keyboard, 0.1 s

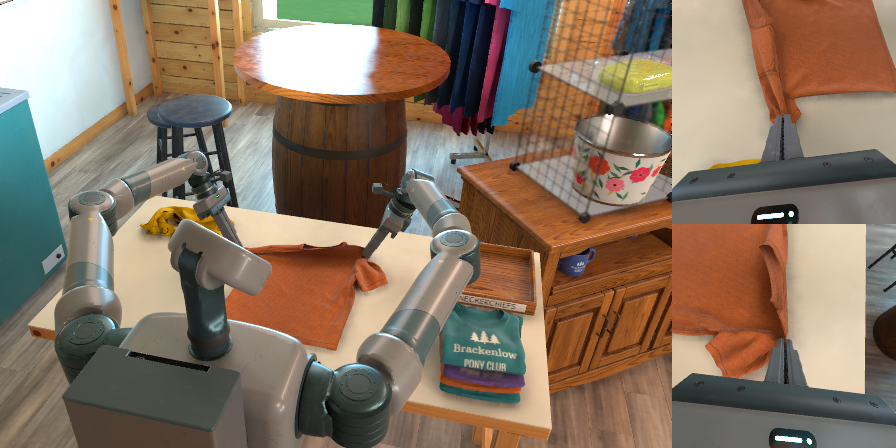R 113 1015 1402, -45 89 7, 23 4 97, 3. L -258 1019 1423, 45 85 -26, -22 -17 -96, 3. Base. Camera 1045, 1 55 83, 100 -2 0

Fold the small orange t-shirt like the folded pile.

R> s3 z2 L> a1 s4 x2 B 3 0 0.0
